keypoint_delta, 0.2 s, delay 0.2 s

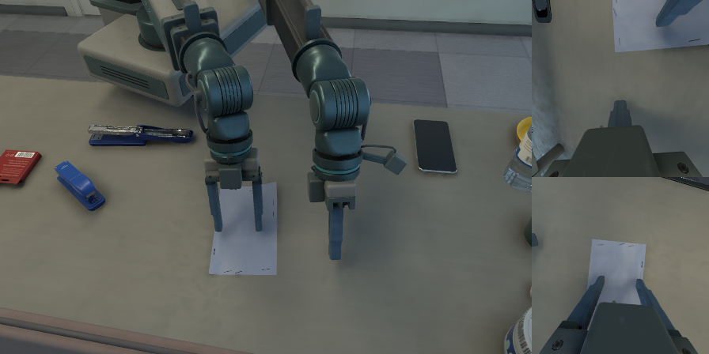R -78 562 399, -1 96 -27, -100 0 2, 58. L 80 554 335, 1 93 -37, -3 37 93, 0. Camera 592, -4 74 67, 100 5 0

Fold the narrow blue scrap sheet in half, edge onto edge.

R500508500500499500500499500 L500508500
